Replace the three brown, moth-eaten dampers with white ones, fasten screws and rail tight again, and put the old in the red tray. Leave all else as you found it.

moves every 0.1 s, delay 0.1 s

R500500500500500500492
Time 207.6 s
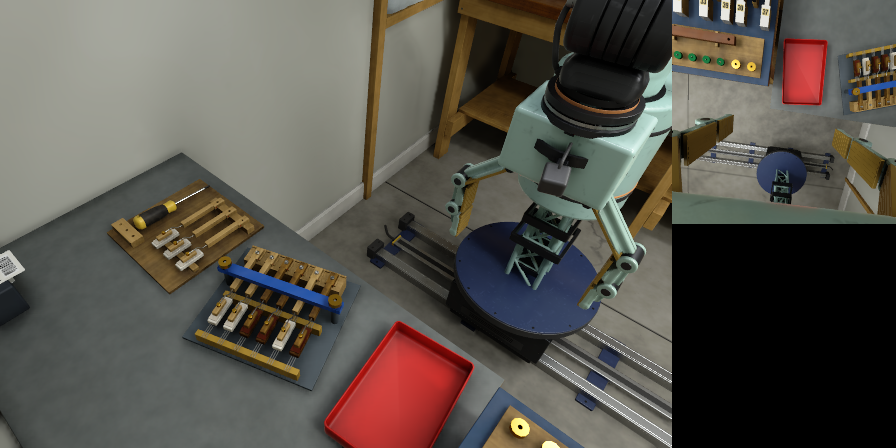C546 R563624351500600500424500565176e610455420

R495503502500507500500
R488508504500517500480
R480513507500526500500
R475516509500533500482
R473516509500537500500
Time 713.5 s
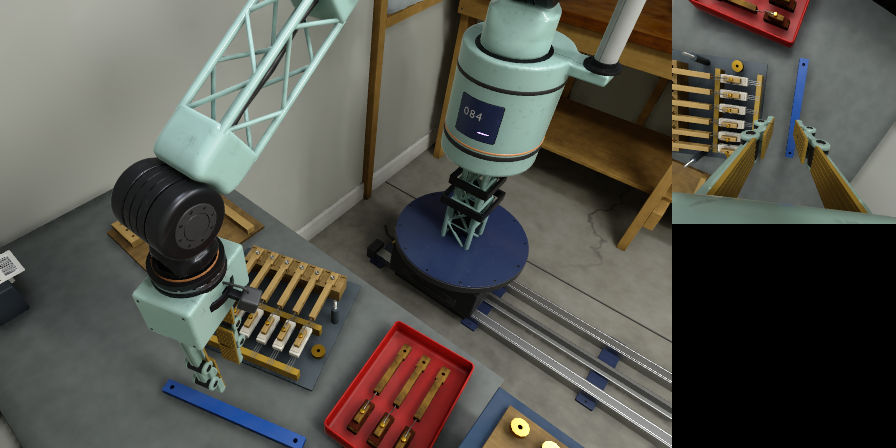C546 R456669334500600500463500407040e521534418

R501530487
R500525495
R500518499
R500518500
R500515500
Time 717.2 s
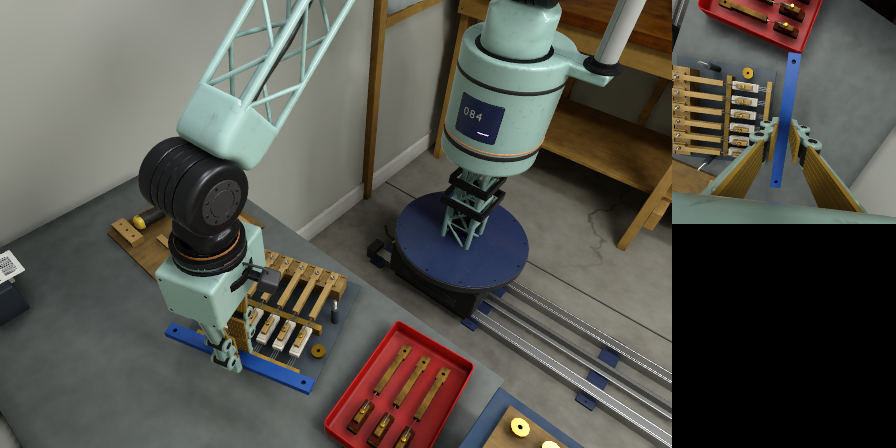C546 R462667343499600498463497407021e524519424

R516499557
R515499556
R515500553
R513503545
R509506535
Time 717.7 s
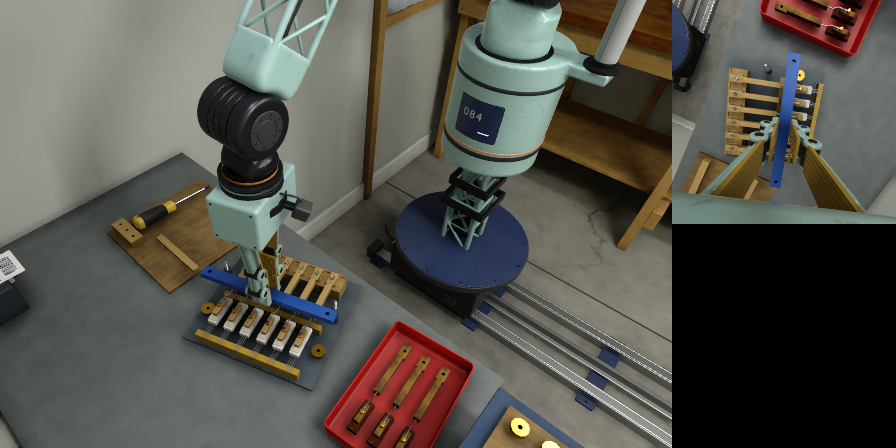C546 R470667371499600497463497407021e525497439

R505510519
R502511507
R500508501
hold
hold
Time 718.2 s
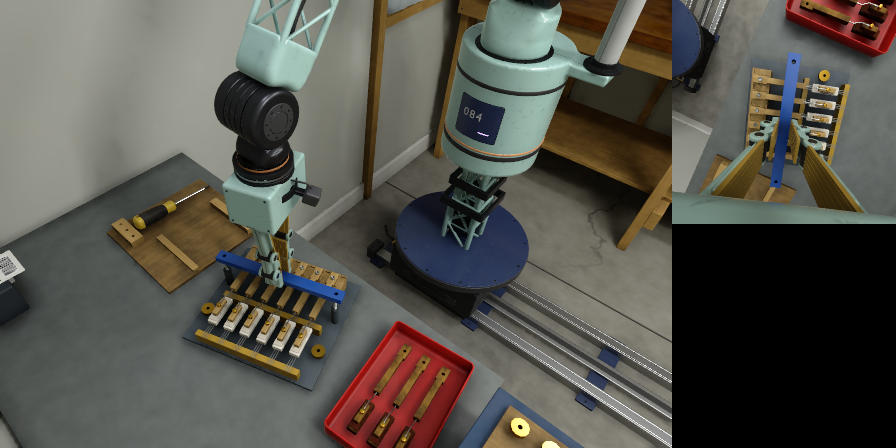C546 R473671384500600500463500407021e524496441

hold
hold
R500503499500501500500
R499505498
R499506498
R500504499
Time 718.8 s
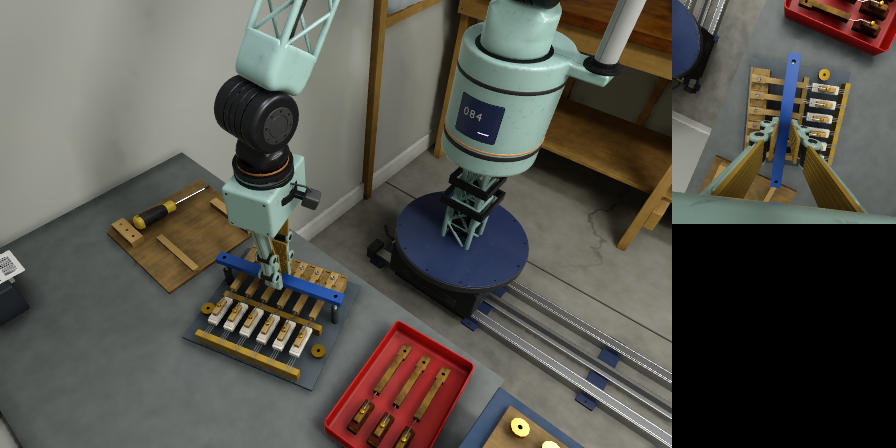C546 R473672383500600500462500407021e524497440

R500502500500500501500
hold
R500499500
hold
R500500500
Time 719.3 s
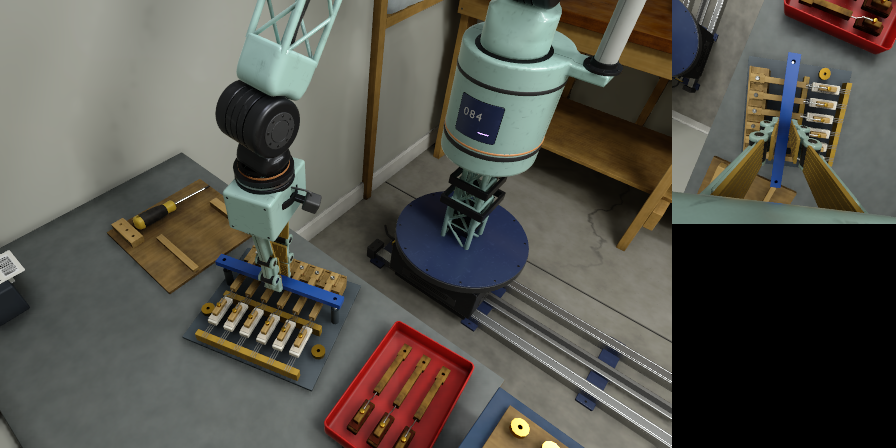C546 R473673383500600500462500407021e524498440

R500505500
R500510500
R500513499
R500511499
R500507500
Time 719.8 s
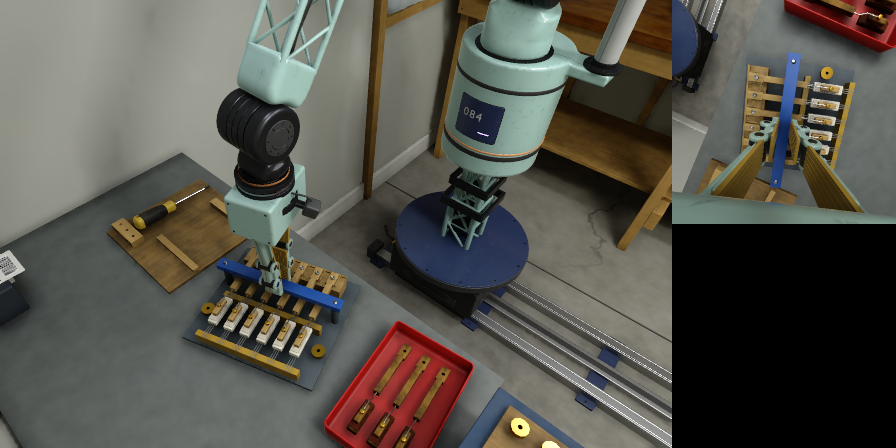C546 R473677383500600500462500407021e522500439

hold
hold
R500501500500500500515
hold
hold
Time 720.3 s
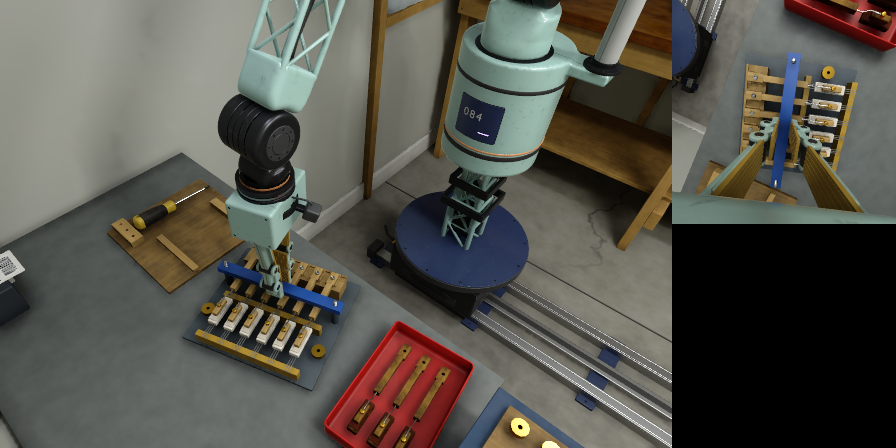C546 R473678383500600500462500407022e522501438

R500501500
hold
hold
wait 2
R500491499
R502481497
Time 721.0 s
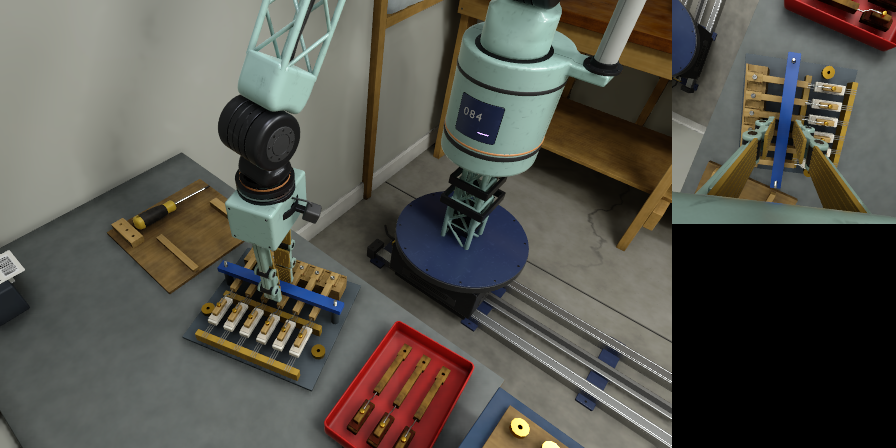C546 R473678383500600500462500407036e522501438

R510476486
R518478472500500500503
R527486459501500500503
R531496454
R531507453
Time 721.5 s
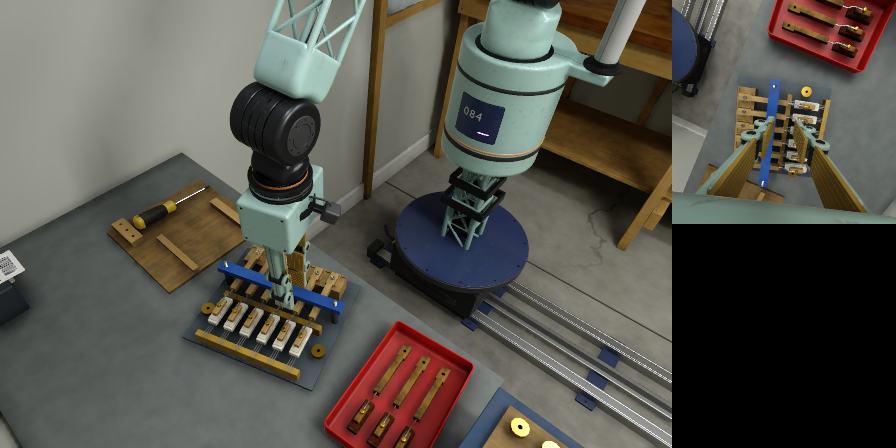C546 R482668370500600500462500407039e530497435

R529512458
R519519472
R508526487
R502525496
R500520499
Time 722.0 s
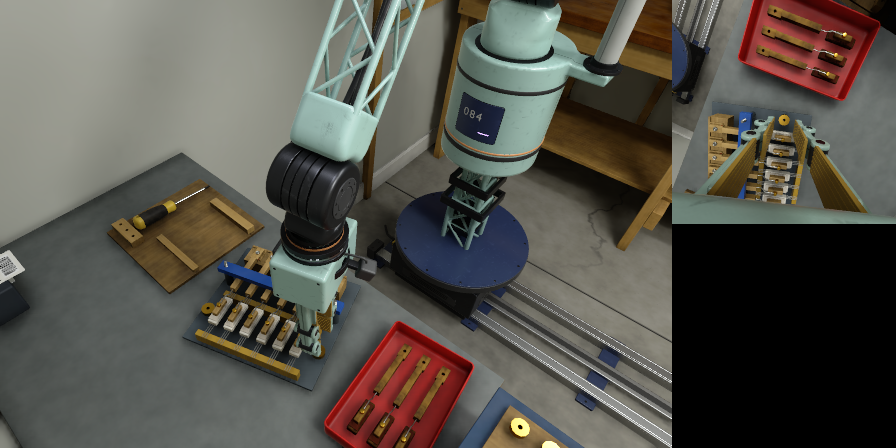C546 R493677354499600502462501407039e538507422

R500516501
R500514501
R500509500
hold
hold
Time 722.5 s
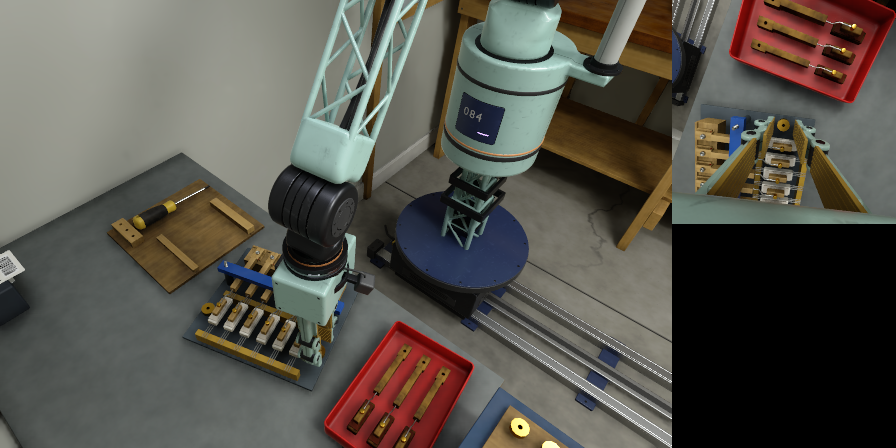C546 R493684354500600500462500407039e536512420

hold
R499505501500500500496
R499510501
R500512501
R501509501
R500505500499500500500
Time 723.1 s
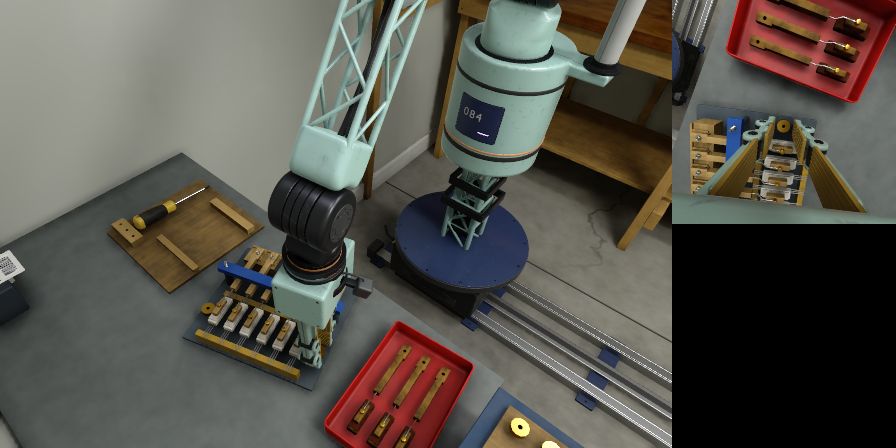C546 R493688354500600500462500407035e535514419

hold
hold
R500500500
hold
hold
R500500500500500500479
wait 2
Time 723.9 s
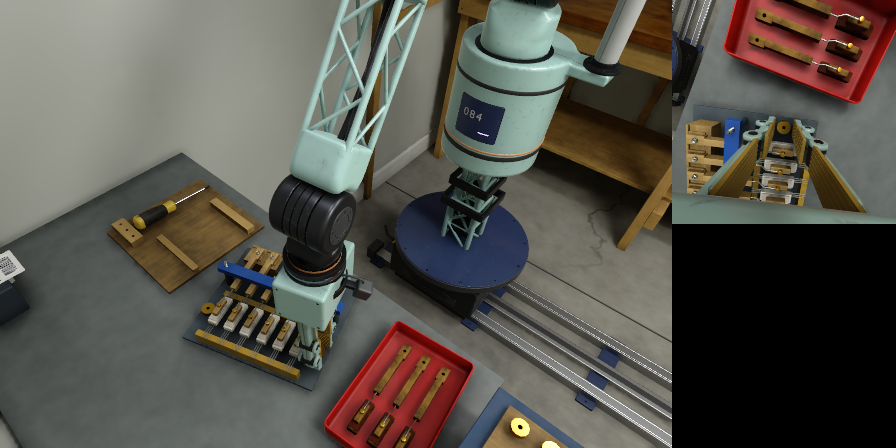C546 R493689354500600500462500407035e534515419

hold
hold
hold
hold
hold
R500492500
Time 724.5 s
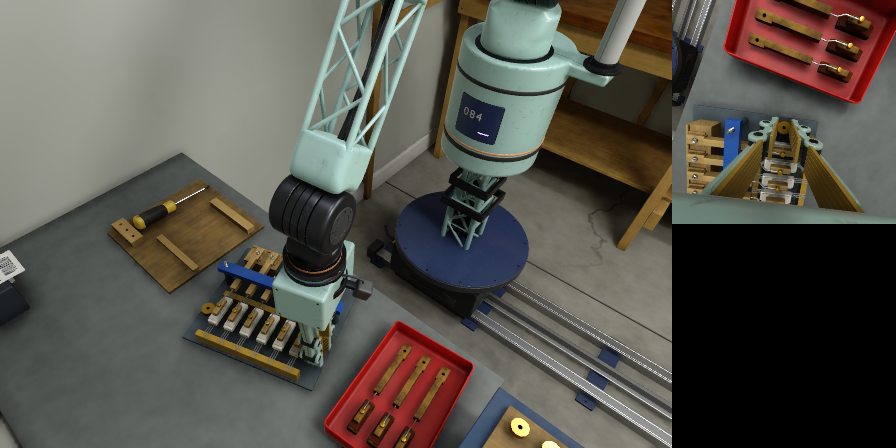C546 R493689354500600500462500407023e535515419

R500483500
R500475500500499500500
R500472501501495500500
R501470503501483499500
R502471505501471499500
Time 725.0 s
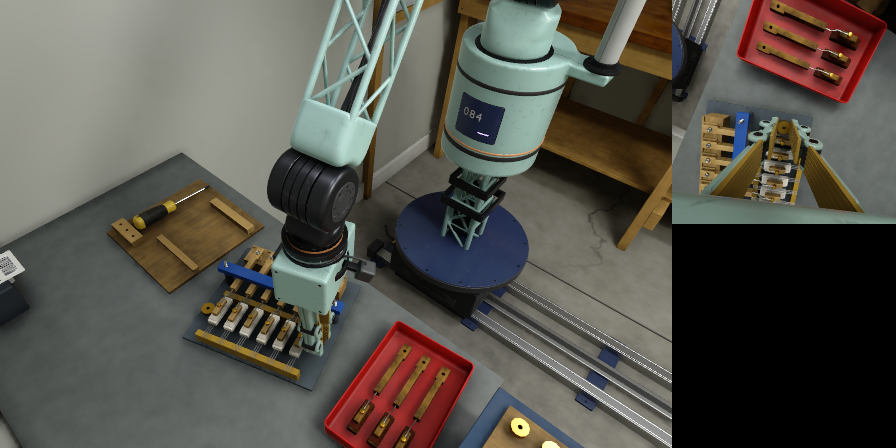C546 R493677355500600499469499405023e537508422

R505477511501466500500
R508483517501465500500
R510489524500465500500
R511494529501466499500
R511499529501466499500
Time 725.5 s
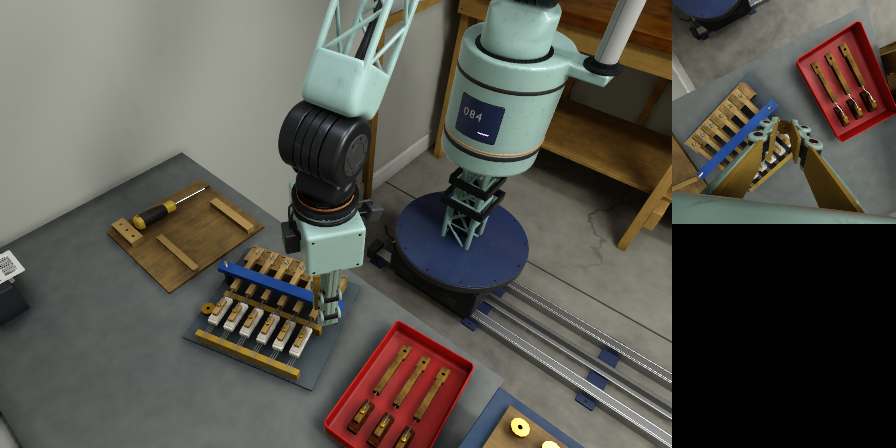C546 R497668364499600499534499406023e540496429

R510504524502468499500
R506509514502478499500
R503511504501489499500
R500507500501496500500
hold
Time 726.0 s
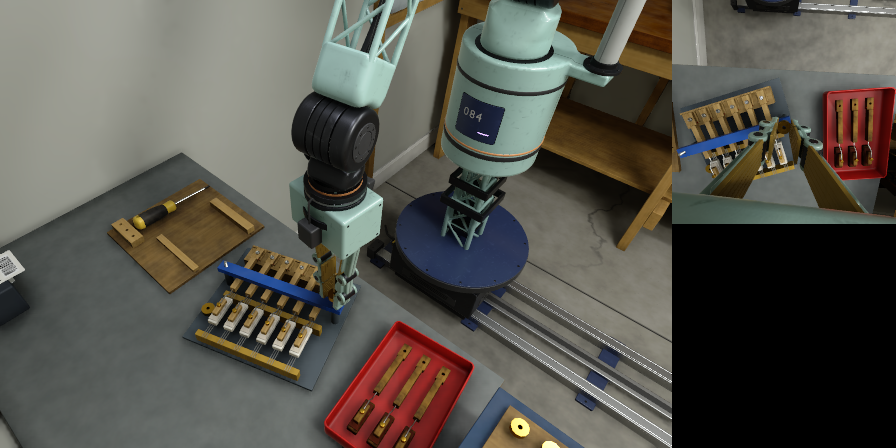C546 R500671372501600500569500428023e540492432

R500499500500500500500
hold
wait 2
R501502499
R501504499
R501505499
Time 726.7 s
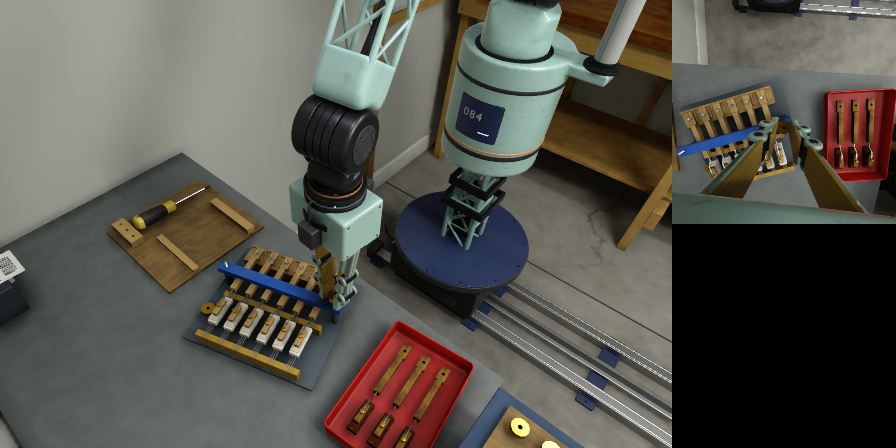C546 R500671372500600500569500428023e540493431

R500503500
R500501500499500501500
hold
hold
R500500500
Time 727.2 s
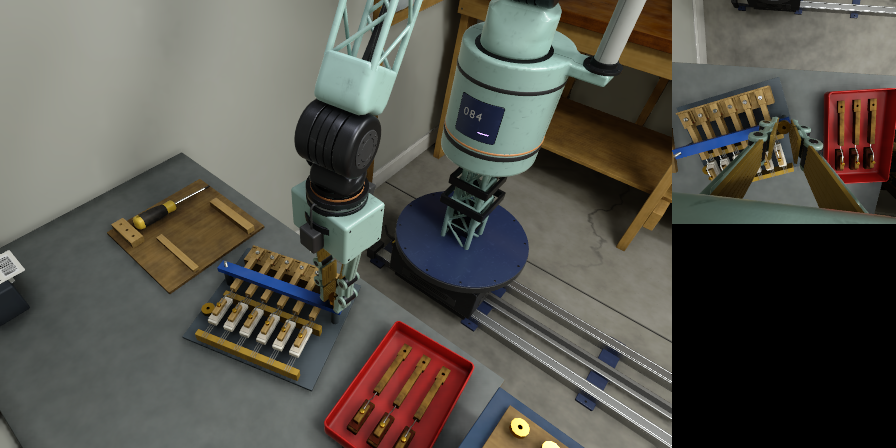C546 R500673372500600499569500428023e540493431

R500501500
R500503500
R500505500500503500500
R500504500500517500500
R500501499500532500500
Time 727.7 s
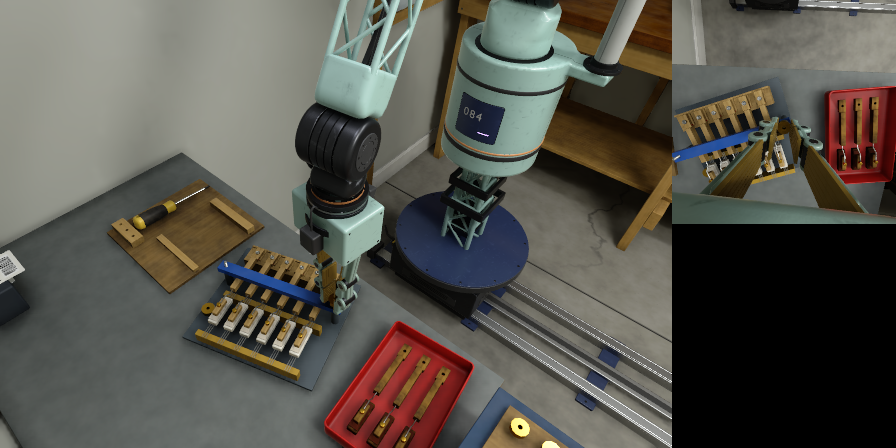C546 R500674372500600500565500424023e540494430

R500501499500539500500
R500501499500540500500
R500501499500540500500
R500501499500540500500
R500501499499540500500
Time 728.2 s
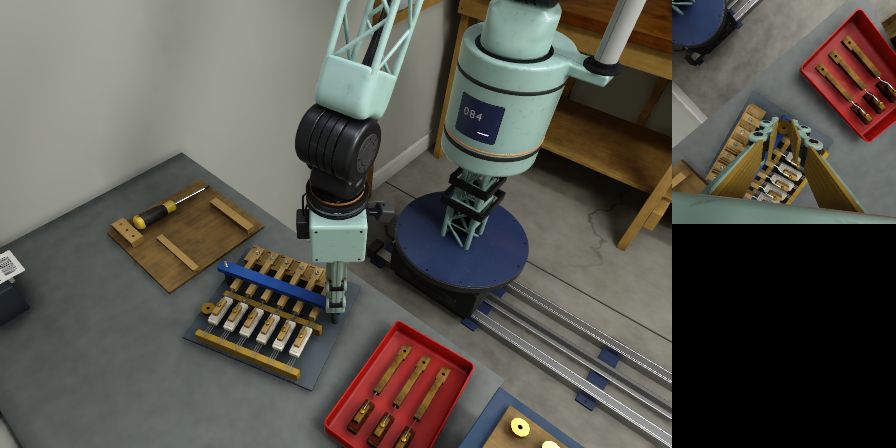C546 R500674372500600500496500400023e540494430

R500501499499540500500
R500501499500541500500
R500501499500540500500
R500501499499540500500
R500501499499540500500
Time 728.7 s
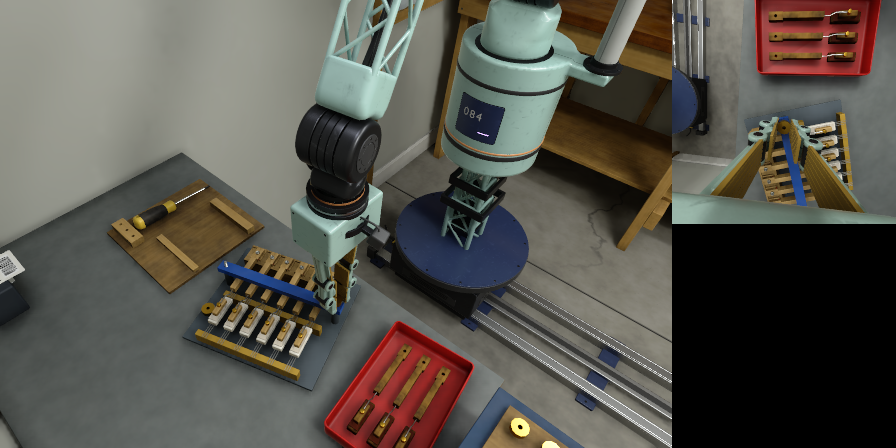C546 R500674372500600501428500431023e540495430

R500501499499541500500
R500501499499540500500
R500501499500540500500
R500501499500540500500
R500501499499540500500
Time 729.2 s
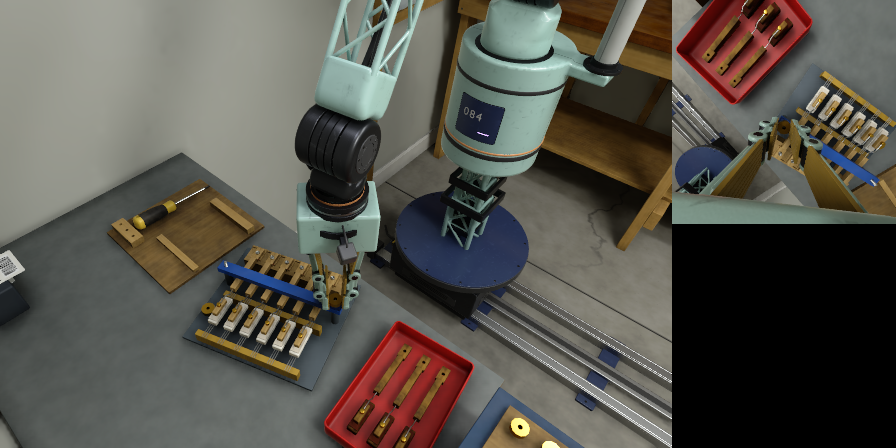C546 R500674372500600501400500502023e540495430

R500501499499540500500
R500501499500540500500
R500501499500540500500
R500501499499541500500
R499501499499540500500
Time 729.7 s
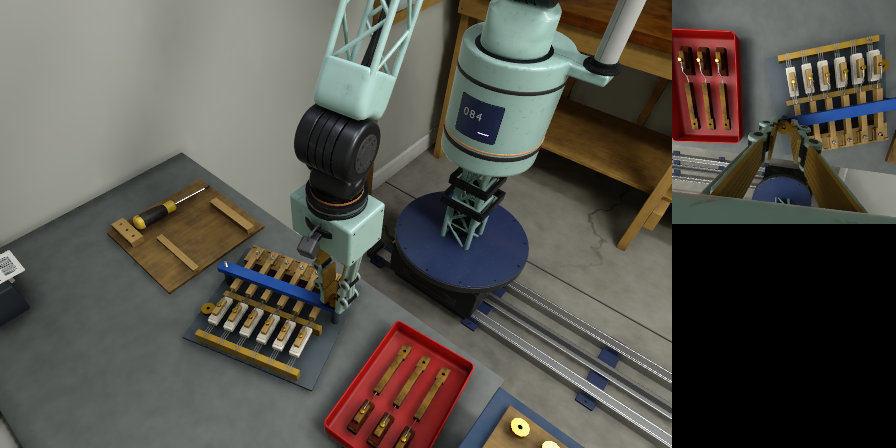C546 R500674372500600500430500571023e539495430

R499501499500540500500
R499501499500540500500
R500501499499540500500
R500501499500540500500
R499501499500540500500
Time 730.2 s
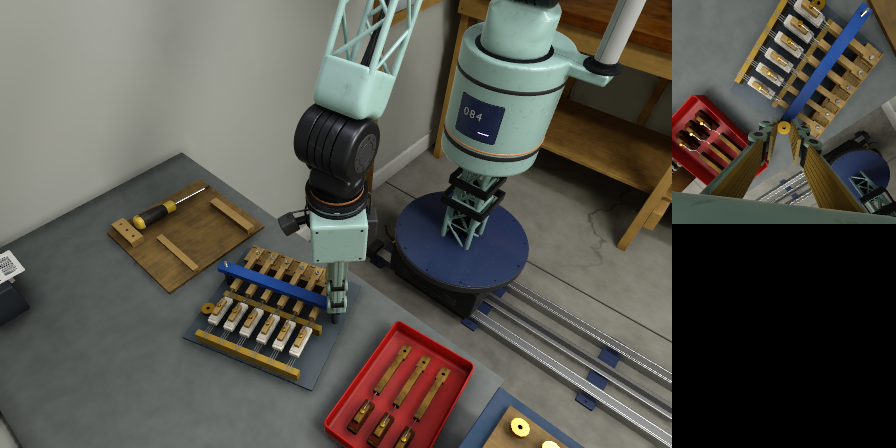C546 R500674372500600500500500600023e539495430

R499501500499540500500
R499501500500540500500
R499501500500539500500
R500501500500540501500
R500501500500540501500
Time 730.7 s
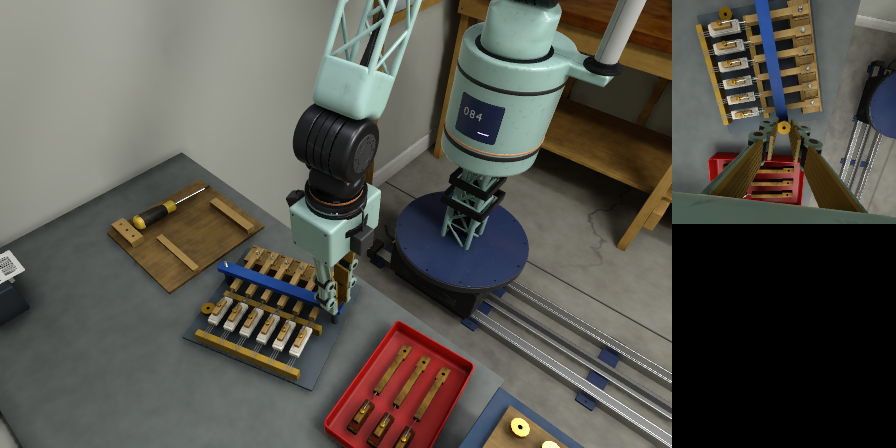C546 R500674372501600500564500577023e539495430

R500501500500540500500
R500501500499540500500
R500501500499540500500
R500500500500540500500
R500499500500540500500
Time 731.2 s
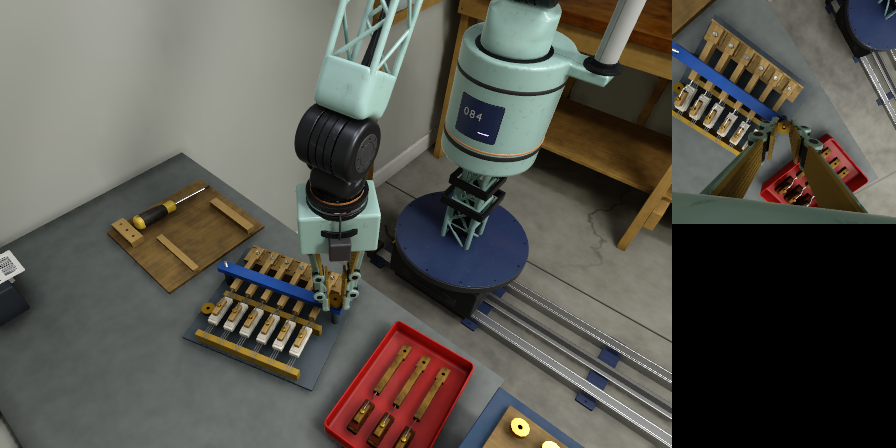C546 R500674372500600500600500502023e539495430

R500498500500535500500
R500498500500519500500
R500498500500505500500
hold
hold
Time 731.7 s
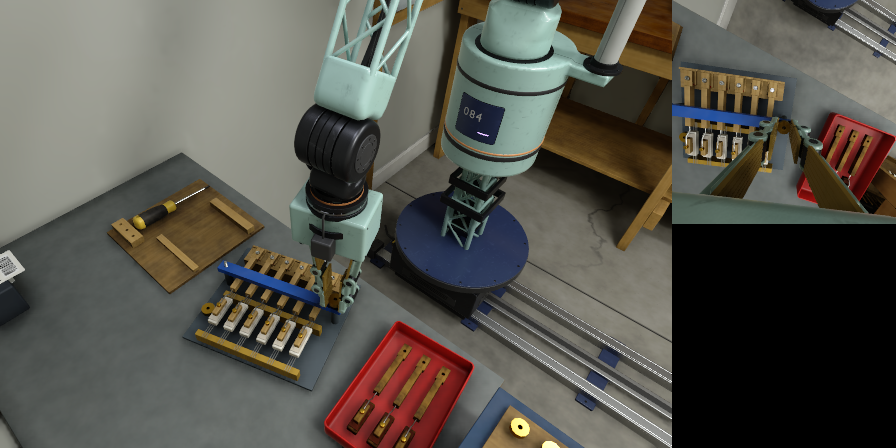C546 R500674372500600500593500462023e539495430

R500498500500500500512
hold
hold
hold
hold
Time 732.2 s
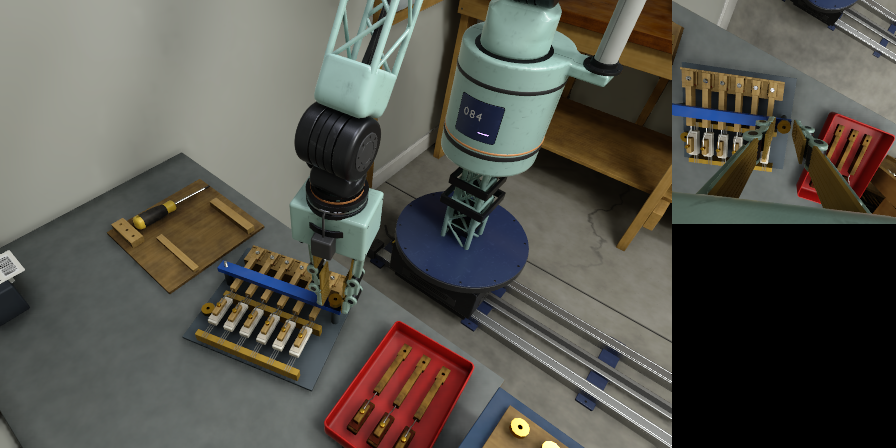C546 R500674372500600500593500462035e540494430

hold
R500500500500483500500
R500500500500466500500
R500500500500461500500
R500500500500461500500
R500500500500460500500
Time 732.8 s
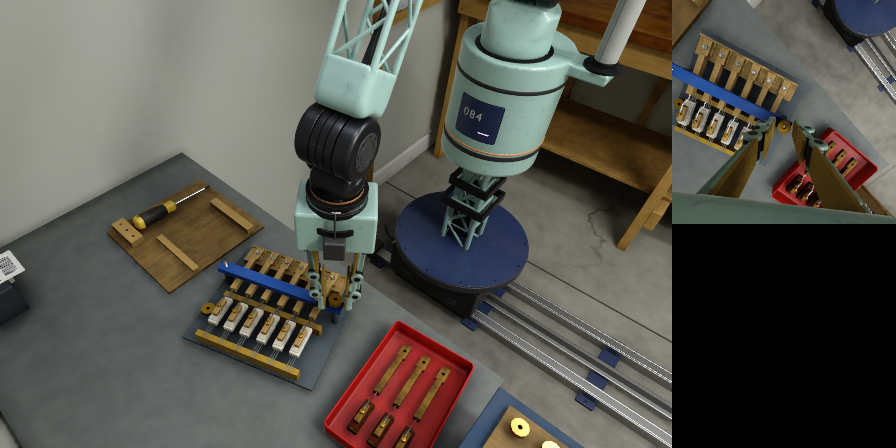C546 R500674372500600500600500502035e540494430

R500500500500460500500
R500500500500461500500
R500500500500461500500
R500500500500460500500
R500501501500461500500
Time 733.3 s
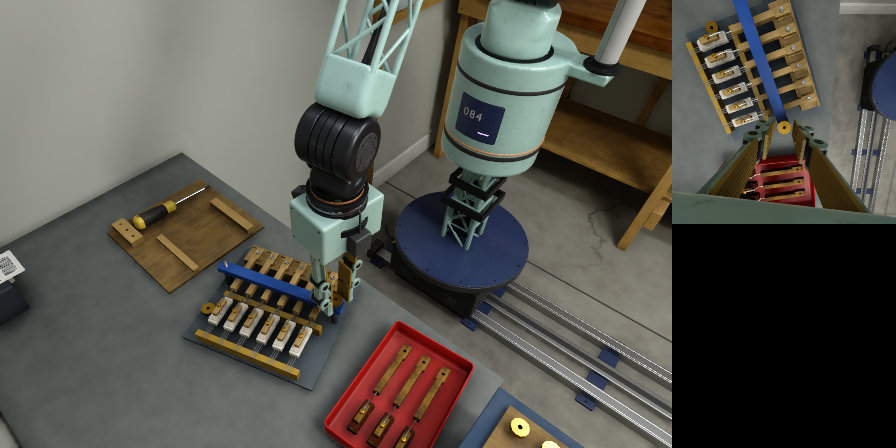C546 R500674372500600500570500571035e540494430

R500500501500461500500
R500500500500461500500
R500500500501460500500
R500501500501460500500
R500500499500461500500
